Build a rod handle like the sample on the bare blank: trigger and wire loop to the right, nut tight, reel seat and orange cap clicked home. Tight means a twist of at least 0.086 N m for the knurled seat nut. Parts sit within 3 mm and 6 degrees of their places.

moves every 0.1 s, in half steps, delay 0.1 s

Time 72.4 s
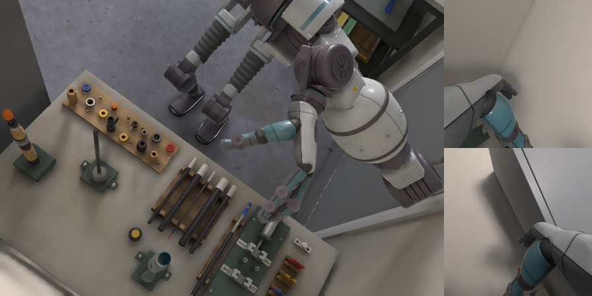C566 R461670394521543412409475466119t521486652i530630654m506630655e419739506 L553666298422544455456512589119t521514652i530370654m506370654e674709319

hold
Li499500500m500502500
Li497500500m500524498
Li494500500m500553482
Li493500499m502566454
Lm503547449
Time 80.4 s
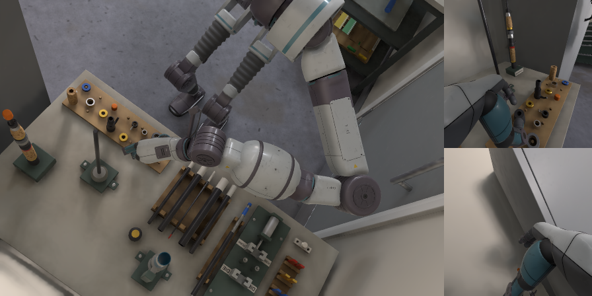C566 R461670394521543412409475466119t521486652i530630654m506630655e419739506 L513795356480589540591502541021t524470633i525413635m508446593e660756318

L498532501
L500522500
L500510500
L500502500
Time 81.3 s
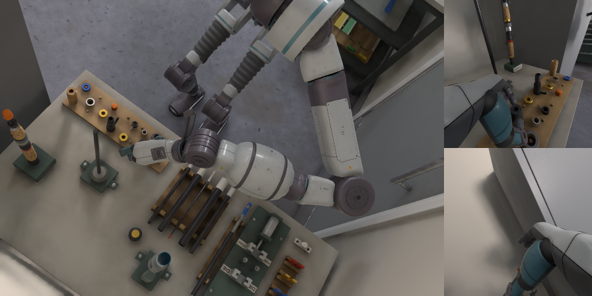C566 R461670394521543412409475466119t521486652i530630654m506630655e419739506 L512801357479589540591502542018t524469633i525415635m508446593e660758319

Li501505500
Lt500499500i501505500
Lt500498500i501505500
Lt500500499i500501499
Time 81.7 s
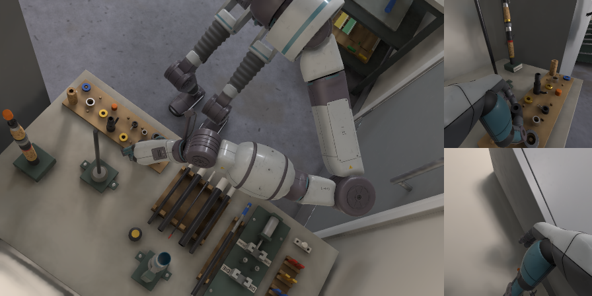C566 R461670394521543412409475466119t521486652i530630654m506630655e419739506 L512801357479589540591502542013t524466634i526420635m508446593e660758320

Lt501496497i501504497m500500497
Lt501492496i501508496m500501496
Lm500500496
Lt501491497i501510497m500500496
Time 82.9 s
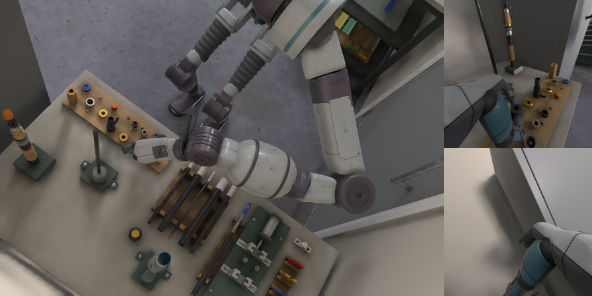C566 R462663395521543412409475466119t521486652i530630654m506630655e419729510 L512794357479589540591503542011t524465633i526422635m509446580e661757323

R500444500e502442509 L499444498e499476511
R500446500498500501500e504446507 L499448498e498474510
R500454500e503452510 L500454500e499470508
R500458500e503456510 L500458500e501470507
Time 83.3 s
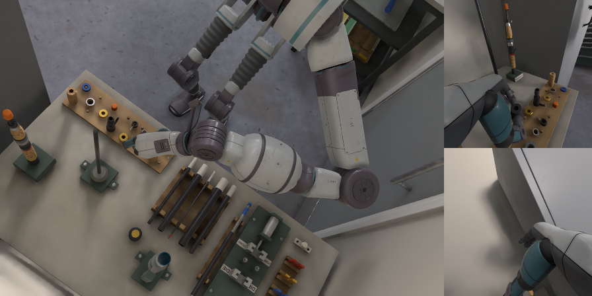C566 R462653395521542412409475466119t521486652i530630654m506630655e420719511 L512784356479589540591503542011t524465633i526422635m509445579e660753324

R500458500e504456507 L500458500e501470507
R500456500e504454507 L500456500e499470508
R501456502e504454507 L499454498e499468508
R501456502e505454509 L500456500e501466507
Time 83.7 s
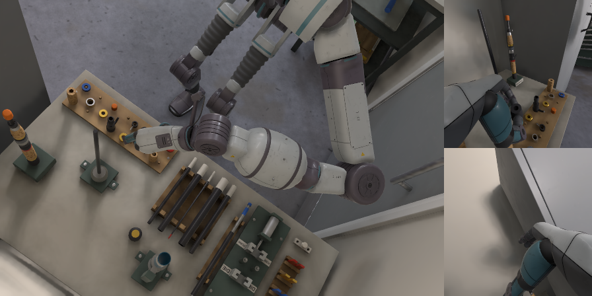C566 R462642395521542412409474466119t521486652i530630654m506630655e421707513 L512773356479589540591503542011t524465633i526422635m509445579e660744327

R500454500e504452507 L500454500e501466507
R498456501e505454509 L500456500e499466508
R500458500e506454510 L500456500e501466510
R500458500e508454512 L500458500e502464512
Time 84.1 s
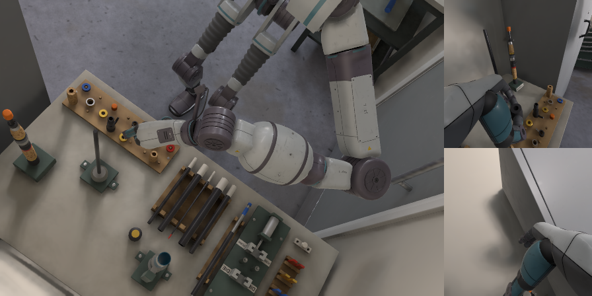C566 R462632395521542412409474466119t521486652i530630654m506630655e422696515 L512763356479589540591503542011t524465633i526422635m509445579e660736328

R500456500e508452512 L500456500e502464512
R500456500e509450514 L500458500e500466513
R499464498e510454518 L500464503e502468514
R499474498e512462524 L500474503e503470519
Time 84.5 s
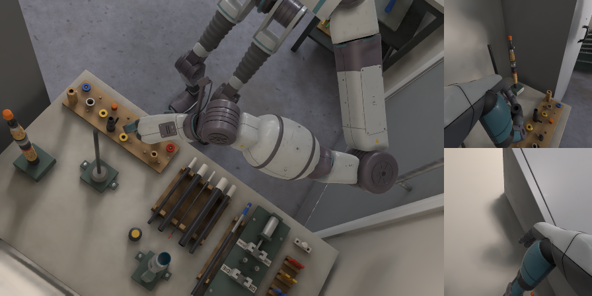C566 R462622395521542412409474466119t521486652i530630654m506630655e424686518 L512754356479589540591503542011t524465633i526422635m509445579e660729331

R497488497502500499500e510476518 L501488502e503486519
R496500498 L501500502502500499500e502504512
L501506502e500512506
Le500504500
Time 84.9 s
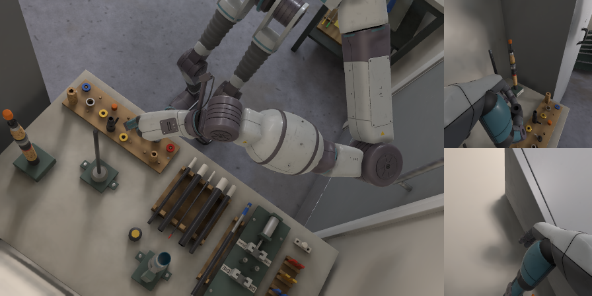C566 R461622394521543412409475466119t521486652i530630654m506630655e425683521 L513753357479589541591502542011t524465633i526422635m509445579e660728334

hold
R501498502
hold
L500486500
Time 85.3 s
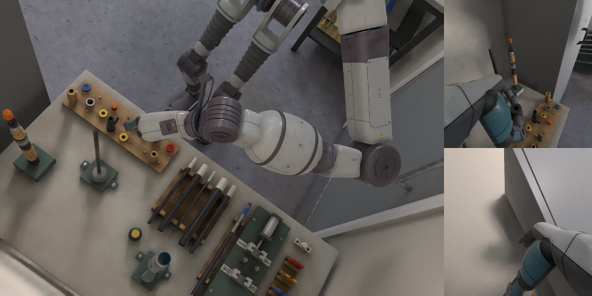C566 R461621394521543412409475466119t521486652i530630654m506630655e425683521 L513752357479589540591502542011t524465633i526422635m509445579e660728334

L499474498
L496456495498494501500
L494444492500488503500
L488442486500478500500
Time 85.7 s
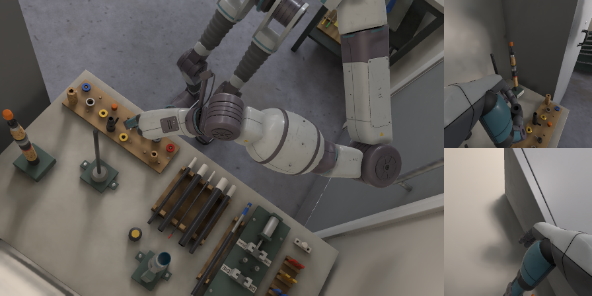C566 R461621394521543412409475466119t521486652i530630654m506630655e425683521 L512745356477589539590503544011t524465633i526422635m509445579e659726332

L483446480500470500500
L479448478500466500500
L479450476500466500500
L481448477498466501500
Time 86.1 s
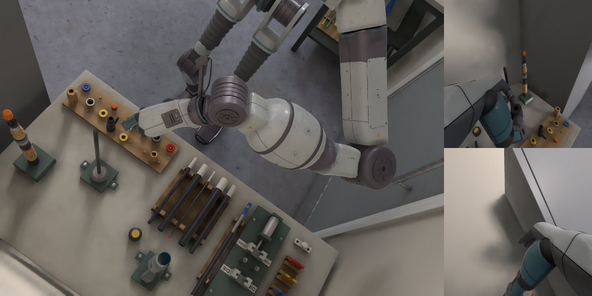C566 R461621394521543412409475466119t521486652i530630654m506630655e425683521 L508733352469589534578503563011t524465633i526422635m509445579e651726330

L479448478498466501500
L479448478499466498500
L479448478499466498500
L479448478499466498500e435486482
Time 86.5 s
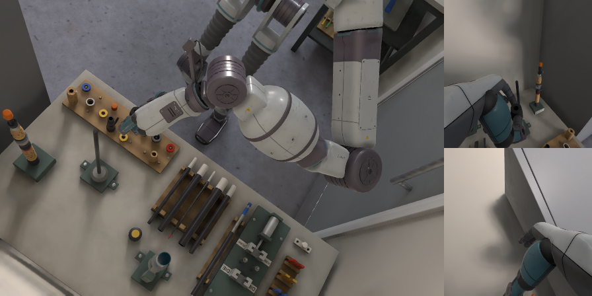C566 R461621394521543412409475466119t521486652i530630654m506630655e425683521 L503722346462589525559503581011t524465633i526422635m509445579e639726327

L479448478499466498500e430482483
L479448478499466498500e426482484
L478452477499466498500e426480487
L470466471499472498500e434484490
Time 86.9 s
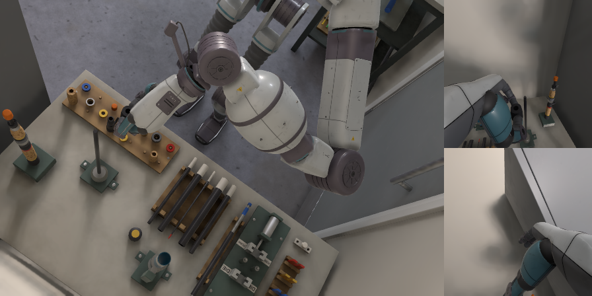C566 R461621394521543412409475466119t521486652i530630654m506630655e425683521 L499712341457589516540503592011t524465633i526422635m509445579e628723325

L463482463497480500500e446488496
L466508463499488498500e470498499
R502498499 L473520471
L486516483
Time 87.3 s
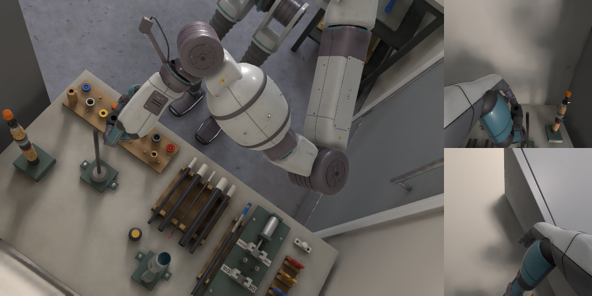C566 R461621394521543412409475466119t521486652i530630654m506630655e425683521 L491709333456589509524503597011t524465633i526422635m509445579e616721324

hold
hold
hold
L484502503
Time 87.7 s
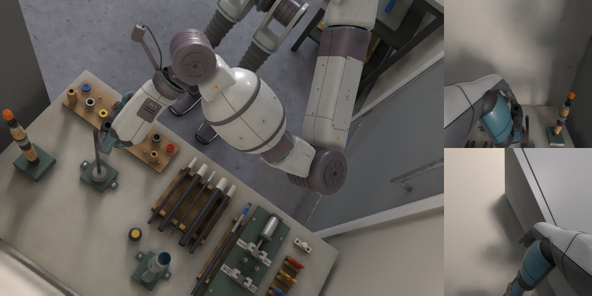C566 R461621394521543412409475466119t521486652i530630654m506630655e425683521 L490711332456589508524503597011t524465633i526422635m509445579e616721324

L471504506
L465506508
L471510506
L485506504
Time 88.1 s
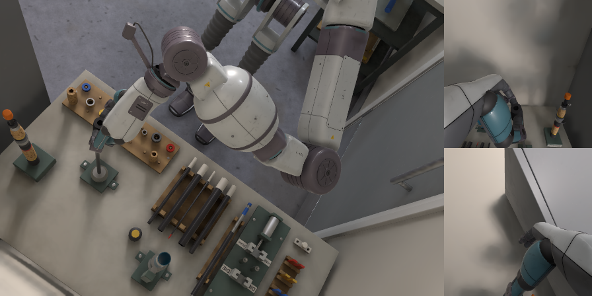C566 R461621394521543412409475466119t521486652i530630654m506630655e425683521 L485712333456589508524503597011t524465633i526422635m509445579e610722325

L497502503
L500498500500500503500
L502500499
hold
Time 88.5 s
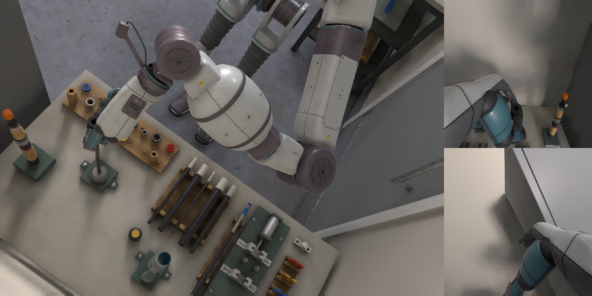C566 R461621394521543412409475466119t521486652i530630654m506630655e425683521 L483712333455589508524503597011t524465633i526422635m509445579e610723326

hold
L500504500
R500500500 L500508500
L500510500
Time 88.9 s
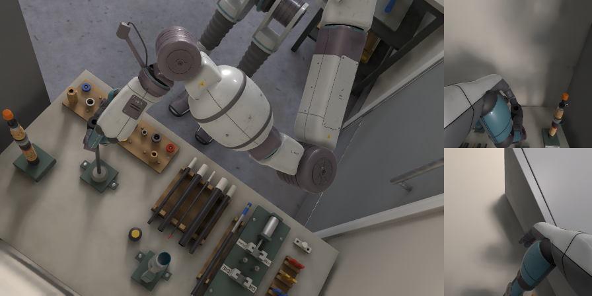C566 R461621394521543412409475466119t521486652i530630654m506630655e425683521 L483713333455589508524503597011t524465633i526422635m509445579e610723326

L499510498
L499510498
L500510500
L500510500
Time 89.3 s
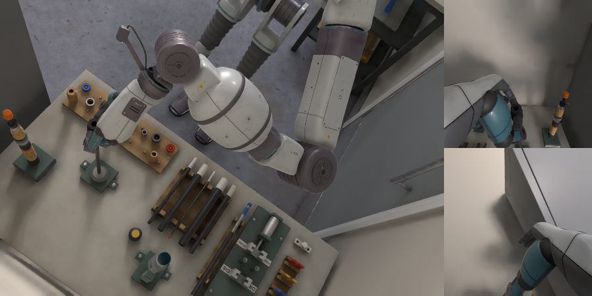C566 R461621394521543412409475466119t521486652i530630654m506630655e425683521 L483715333455589508524503597011t524465633i526422635m509445579e611724326

L500510500
hold
hold
hold
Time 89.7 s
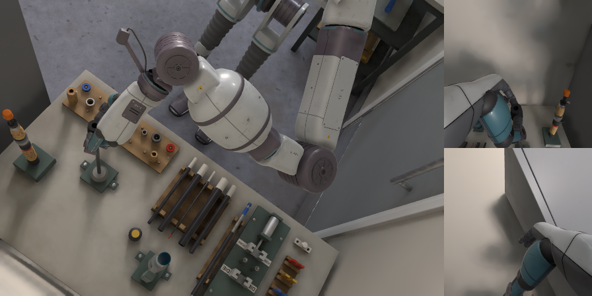C566 R461621394521543412409475466119t521486652i530630654m506630655e425683521 L483717333455589508524503597011t524465633i526422635m509445579e612725327

L500524500e508504501
L500550500e519516507
L500578500e527532516
L500590500e531540521
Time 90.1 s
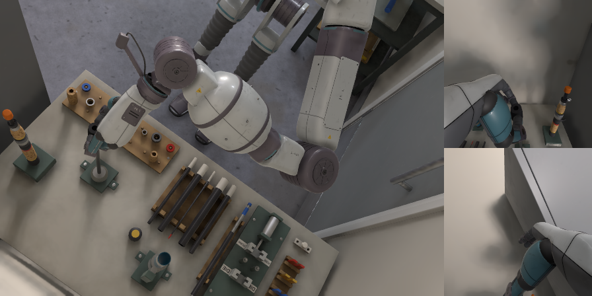C566 R461621394521543412409475466119t521486652i530630654m506630655e425683521 L483724333455589508524503597011t524465633i526422635m509445579e615728328

L500604500e533544524
L499602498t502491497i502510495m500499500e532540525
L499602498e529536525
L498602501e528536526
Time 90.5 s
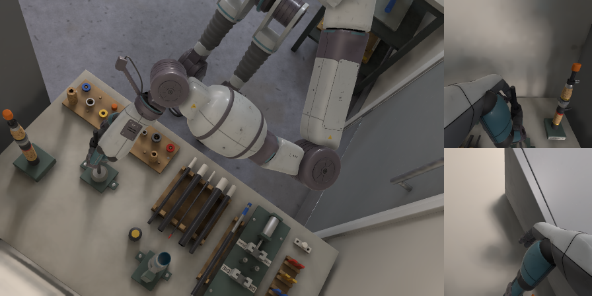C566 R461621394521543412409475466119t521486652i530630654m506630655e425683521 L484746333455589508524503597011t524465633i526422635m509444579e623737333

L497602500e523536527
L497602500e520536527
L497604500e518534527
L497604500e515532527
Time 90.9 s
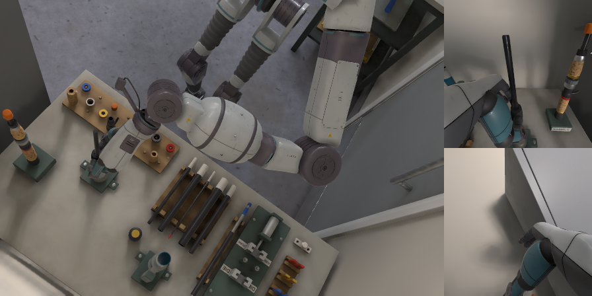C566 R462621394521543412409475466119t521486652i530630654m506630655e425683521 L484769333455589508524503597012t525465633i526422635m509444579e627745339

L496600498e512530529
L496598498e508530528
L497576500e505524522
L497556500e500518516
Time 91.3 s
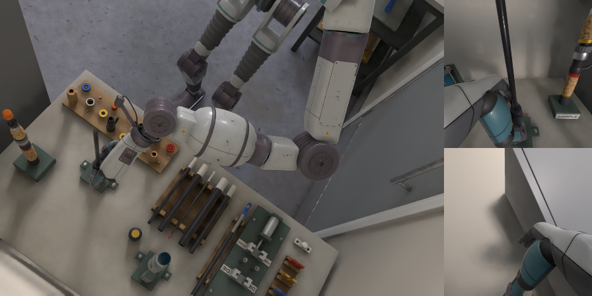C566 R462621394521543412409475466119t521486652i530630654m506630655e425683521 L484790333455589509525503597012t525465633i526422635m509444579e630751345

L496528498
hold
hold
hold
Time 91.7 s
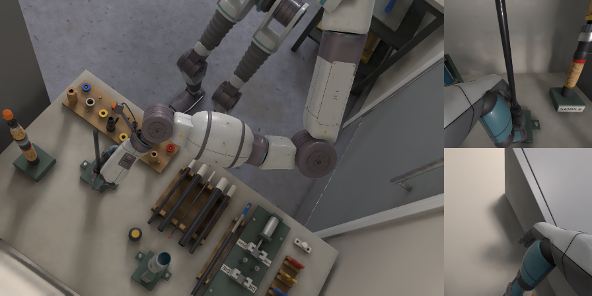C566 R461621394521543412409475466119t521486652i530630654m506630655e425683521 L484796333455589508525503597012t525465633i526422635m509444579e630752346

L500500500
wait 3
Lt501492497i501508496
L499498498t500496499i500504499
Lt500501500i501500500
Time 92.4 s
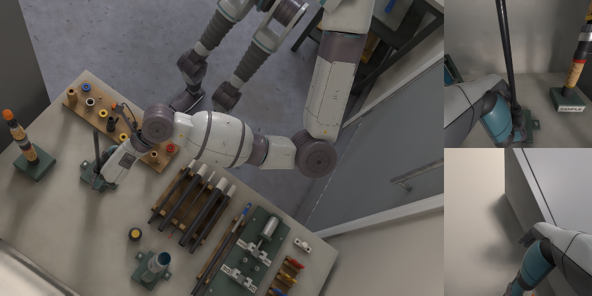C566 R461621394521543412409475466119t521486652i530630654m506630655e425683521 L484796333455589508525503597012t525465633i526422635m509444579e630752346

L497496500i500499500
Lt500501500
L499500498t500501500i499499500
Lt500503500i499497500
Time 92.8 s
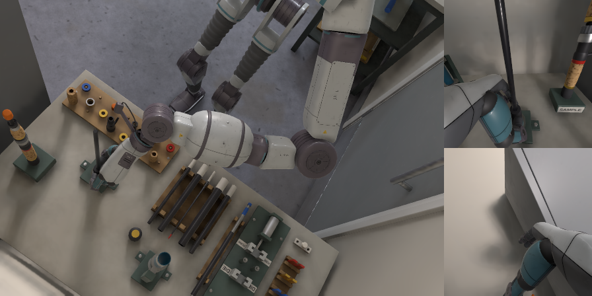C566 R461621394521543412409475466119t521486652i530630654m506630655e425683521 L483795333455589508525503597014t525466634i526421635m509444579e630752346

Lt500507500i499492500m500501503
Lt500507500m500502508
Lt500503500m500502509
Lt500499500m499501509
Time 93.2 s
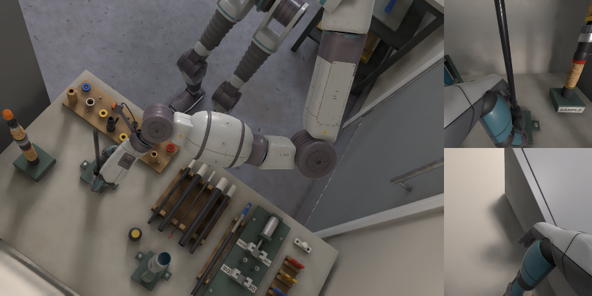C566 R461621394521543412409475466119t521486652i530630654m506630655e425683521 L483795333455589508524503597024t525473634i525413635m509446584e630752346

Lt499498500m499500506
Lm500499504
L513494497m500499502
L533488493
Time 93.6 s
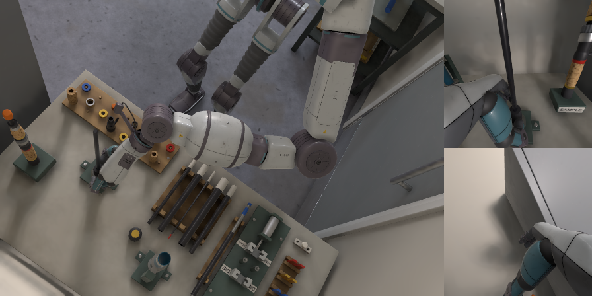C566 R461621394521543412409475466119t521486652i530630654m506630655e425683521 L484795333455589508525503597022t524472634i525413635m509446592e631752346

L554486502501494502500
L565484518501488502500e555498506
L552492545501480504500e532518523
L526504575501474507500e500544547
